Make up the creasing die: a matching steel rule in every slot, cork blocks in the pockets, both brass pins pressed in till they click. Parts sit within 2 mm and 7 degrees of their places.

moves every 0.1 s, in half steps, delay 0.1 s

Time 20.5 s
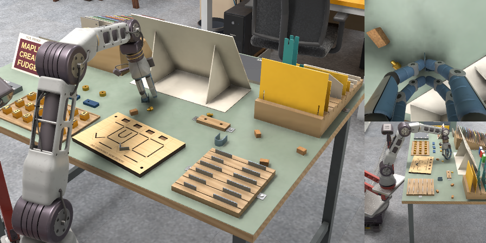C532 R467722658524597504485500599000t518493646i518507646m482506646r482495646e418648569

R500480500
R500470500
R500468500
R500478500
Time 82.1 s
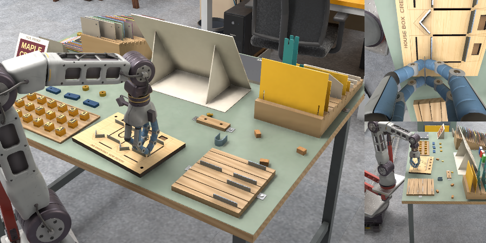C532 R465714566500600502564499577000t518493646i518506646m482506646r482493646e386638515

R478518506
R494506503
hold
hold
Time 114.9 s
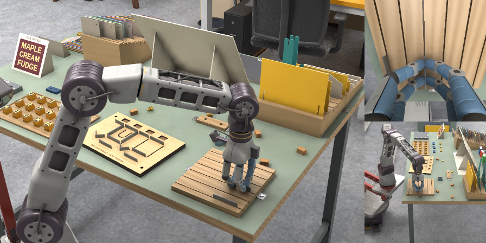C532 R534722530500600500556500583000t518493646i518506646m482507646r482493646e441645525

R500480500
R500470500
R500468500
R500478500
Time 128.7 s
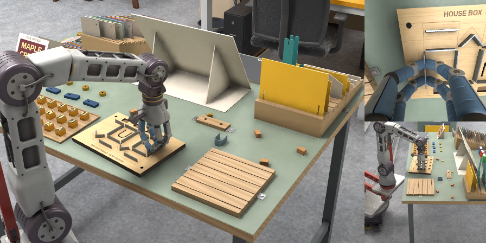C532 R476720576500600501426499567000t518493646i518506646m482507646r482494647e401636524

R500510500
R500506500i500488494
hold
hold
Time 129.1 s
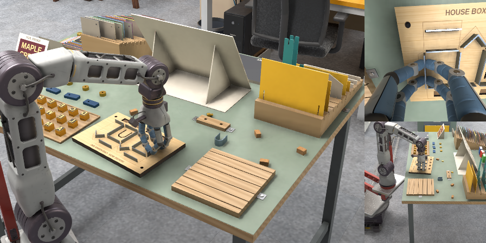C532 R476722576500600501426499567000t518493646i518506646m482507646r482494647e401636524

R500502500t500506497i500490496m500489495r500511495
Rt500502499i500496499m500496498r500504498
R500502500t500499500i500501500m500501500r500499500
R500500500
R500496500m500501500r500499500
R500490500t500499500i500501500
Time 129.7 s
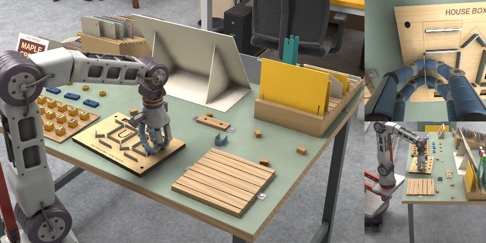C532 R476722576500600501426499567000t518491646i518508647m482508647r482492647e401636524

R500480500t500497500i500503500m500502500r500498500
R502472501500502500500t500496500i500504500m500503500r500497500
R514468503499512497500t500498500m500503500
R529472505496526495500i500503500m500503500r500496500
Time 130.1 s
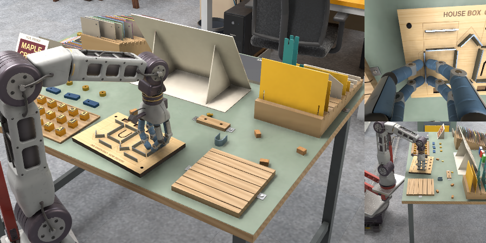C532 R477719576500600501426499567005t518489646i518510647m482510647r482490647e400636523

R558482511492548489500
R583494515490570481500t500499500
R595500518492582477500
R600502518494584474500
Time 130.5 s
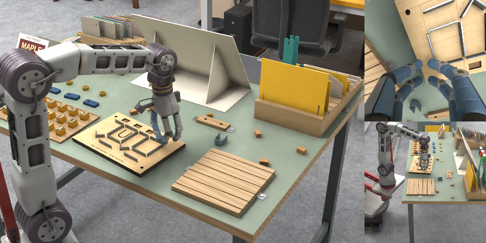C532 R488714578507600495453508588009t518488646i518512647m482513647r482487647e407637528

R601502519498586470500
R601502519502584467500
R598502517506582464500
R592504516507574465500
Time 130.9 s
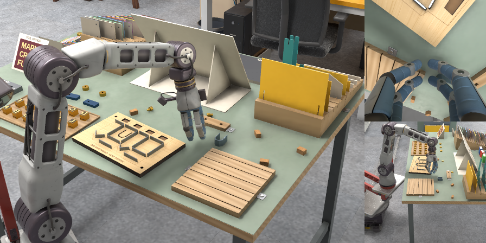C532 R510714582521597485516512598010t518487646i518513647m482513647r482487647e421640538

R568508512505556473500
R542514507505534482500
R519510503503516490500
hold
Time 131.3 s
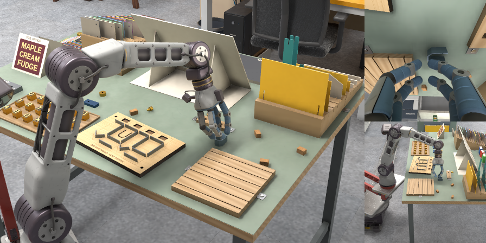C532 R525716584531593478556501583010t518487646i518513647m482513647r482487647e430643544

hold
hold
R502508501500494500500
R502516501498488499500
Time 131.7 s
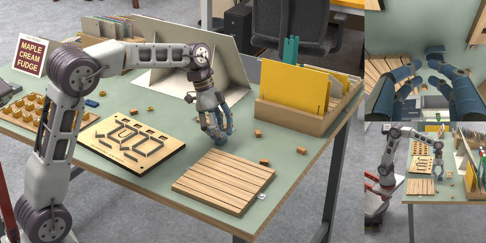C532 R526717584532592478557500582010t518487646i518513647m482513647r482487647e430643545

R502520501
R500520500
R500516500
R500510500t500501500i500498500m500498500r500503499
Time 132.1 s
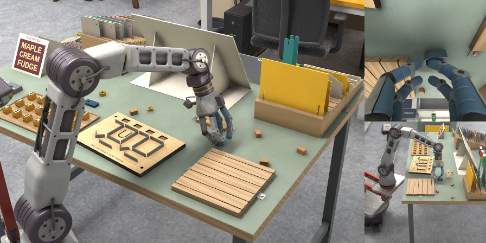C532 R527721584533592479553500584010t518487646i518513647m482513647r482487647e431643545

R500506500t500504500i500495500m500495500r500506499
Rm500495500
Rt500504500i500495500m500495500r500505500
Rt500504500i500495500m500494500r500504500
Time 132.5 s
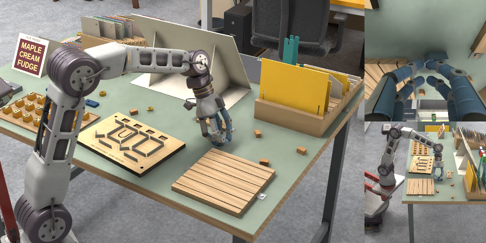C532 R527722584533592479554500584003t518490646i518509647m482509647r482491646e431643545

Rt500504500m500496500r500504500
Rt500501500i500497499m500498499r500502499
Rt500503498i500492496m500493496r500507497
Rt500507496i500487493m500488493r500511494
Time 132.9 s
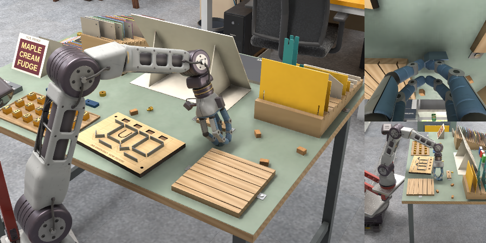C532 R527722584533592479554500584000t518492647i518507647m482507647r482493647e431643545

Rt500509495i500487493m500487493r500513493
R500498500t500509496i500487494m500487494r500513494
R500490500
R500480500
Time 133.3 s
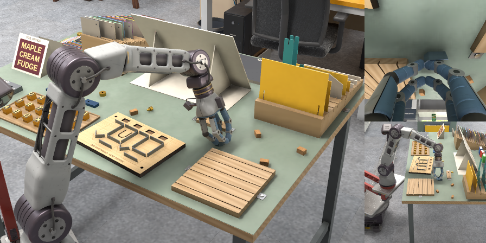C532 R527722584533592479554500584000t518493646i518506646m482505646r482494646e431643545

R500470500
R500468500
R500478500
hold
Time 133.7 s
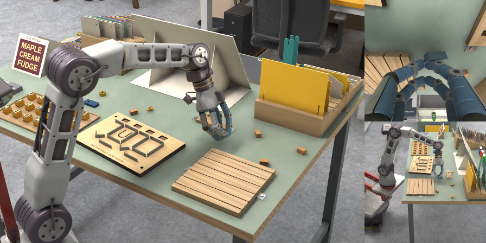C532 R526716584533592479554500584000t518493646i518506646m482505646r482494646e430643544

hold
hold
R483484502
R460472506503502499500
R425476512504504500500
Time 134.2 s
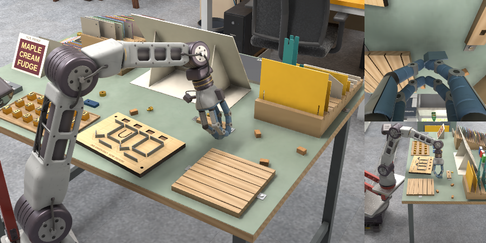C532 R525714585533592479554500584000t518493646i518506646m482505646r482494646e429643544

R396492516504506502500
R376498519502506501500
R371500519502506501500
R370500518502508501500
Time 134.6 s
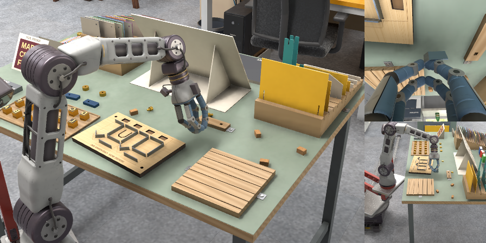C532 R505711588533592480557498582000t518493646i518506646m482505646r482494646e416639538

R369500520502508501500
R370498520500508500500
R370498520501508498500
R373500520501506498500
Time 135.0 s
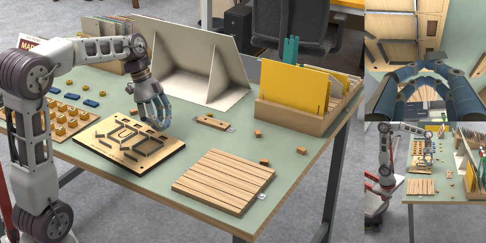C532 R477711591532592479561497579000t518493646i518506646m482505646r482494646e404637529

R381502517501506498500
R411514513
R445524509500504500500
R475520504
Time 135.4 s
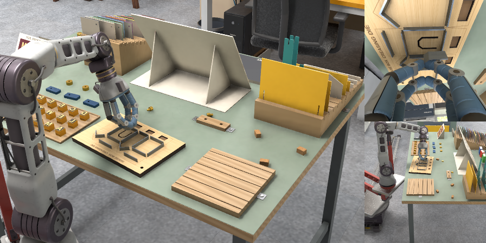C532 R453712594534592478564495577000t518493646i518506646m482505646r482494646e400636522

hold
hold
hold
R500502500
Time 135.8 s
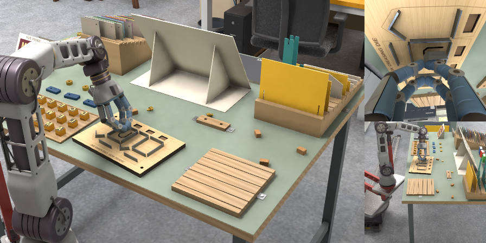C532 R450715595533592477565495576000t518493646i518506646m482505646r482494646e400636522

R500508500502500501500
R500510500503500504500
R500510500
R502512501
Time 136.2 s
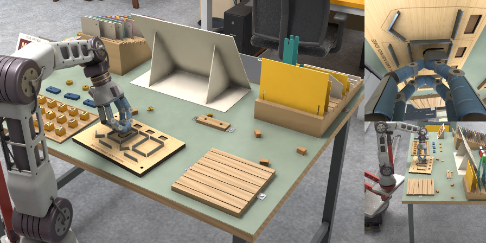C532 R450716595532592478565496576000t518493646i518506646m482505646r482494646e400636522

R502512501
R500512500
R500510500
R500510500
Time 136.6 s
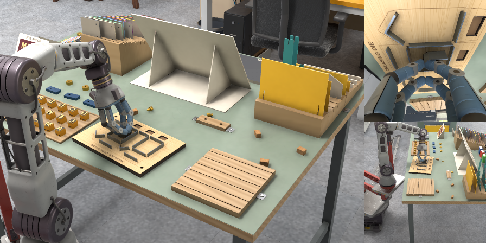C532 R450719595531592478565496576000t518493646i518506646m482505646r482494646e400636523

R500508500
hold
hold
hold
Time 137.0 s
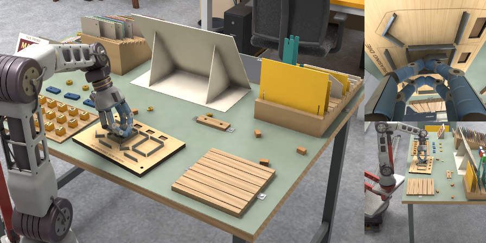C532 R450720595532592478565496576000t518493646i518506646m482505646r482494646e400636523

R500500500t500505498i500493497m500493497r500507497
R500502500t500501500i500499500m500499500r500501500
Rt500499500i500501500m500501500r500499500
R500500500
R500494500t500499499i500501499m500501499r500499499
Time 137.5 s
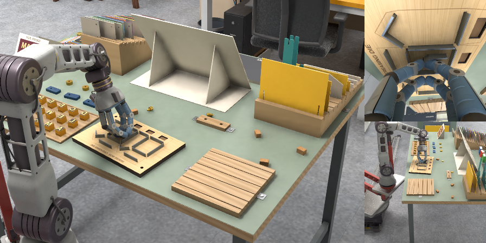C532 R450721595532592478565496576000t518491646i518508647m482507647r482493647e400636523

R500488500t500499500
R500480500t500496500i500503500m500503500r500497500
R503476499t500498500m500503500
R516478495497492505500t500495500i500506500m500507500r500494500
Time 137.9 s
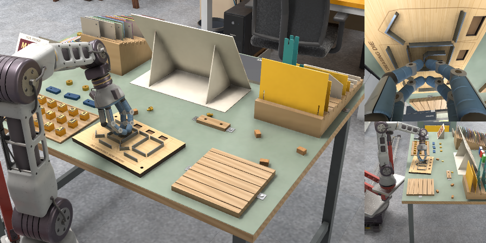C532 R450718595532592479565496576004t518489646i518509646m482508646r482491646e400636523

R538484489494482511500t500492500i500509500m500509500r500491500
R578492479490466522500t500489501i500511500m500511501r500489501
R612496470488450530500t500488501i500512501m500512501r500488501
R629500463489438533500t500493500i500509500
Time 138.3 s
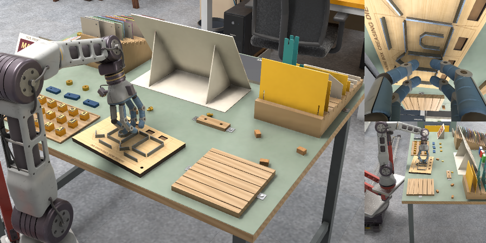C532 R462715592524595479549507587023t518480647i518518647m482518646r482482646e400636524

R633500461493434533500m500506500r500494500
R637500461499432531500
R637502461504430527500
R636502460506428522500
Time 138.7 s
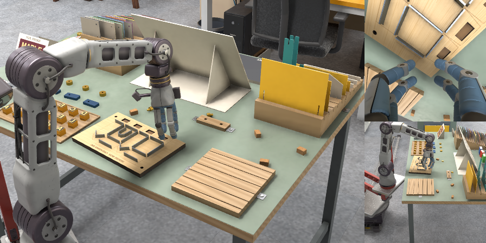C532 R490714584510598485500515599035t518475646i518525647m482525647r482475647e410637533

R635500462508428518500
R635500462510428515500
R635502462513426509500
R633502461516426504500
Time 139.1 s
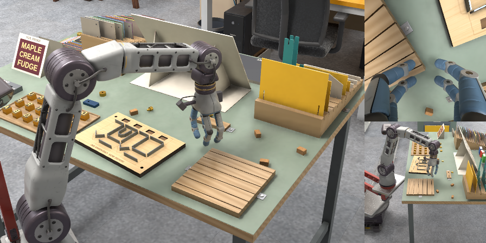C532 R519714576503600495449506586035t518475646i518525647m482526647r482474647e430642538

R633502461518426501500
R630502462516426495500
R622506464514432492500
R590516474512450491500
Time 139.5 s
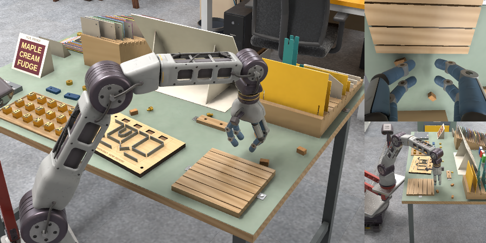C532 R547715568502600508412498547035t518475646i518526647m482526647r482474647e453652538

R554528484508468493500
R524520493503484495500
hold
hold
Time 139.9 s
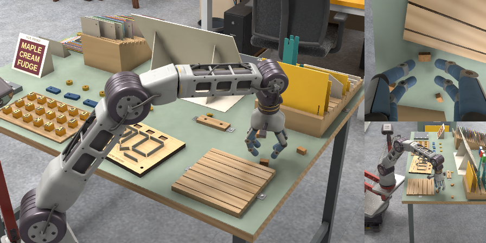C532 R558719566503599513404499528035t518475646i518525647m482526647r482474647e464659537

hold
R498508499
R499516497500502500500
R499520497
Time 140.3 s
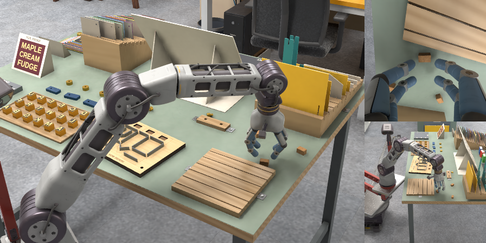C532 R558720565504599513404500528035t518475646i518525647m482526647r482474647e463658537

R500520500t500501500i500498500m500498500r500502500
R500516500t500504500i500495500m500495500r500505500
R500510500
R500504500t500504500i500495500m500495500r500505500
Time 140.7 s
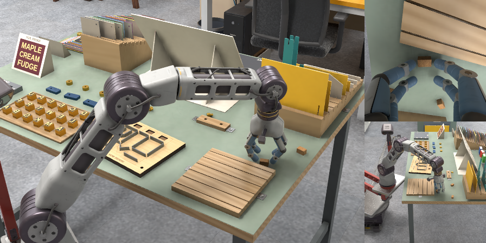C532 R558723565504599513404500529033t518476646i518524647m482524647r482476647e463658537

R500502500t500504500i500495500m500495500r500505500
Rt500504500i500495500m500495500r500505500
Rt500499500i500499500m500495500r500505500
Rt500499500m500495500r500505500
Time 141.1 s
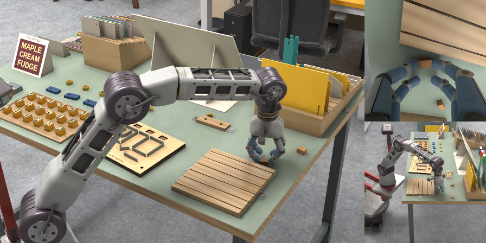C532 R558724565504599513404500529024t518480647i518519647m482517647r482482647e463658537

Rm500495500r500505500
Rm500495500r500505500
Rm500495500r500505500
Rm500494500r500505500
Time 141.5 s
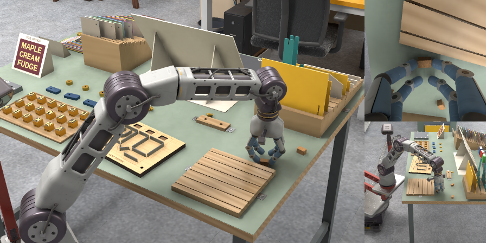C532 R558724565504599513404500529025t518479647i518519647m482512647r482488647e463658537

Rm500494500r500505500
Rm500494500r500506500
Rt500502500i500496499m500497499r500503499
Rt500506498i500491497m500493496r500507496
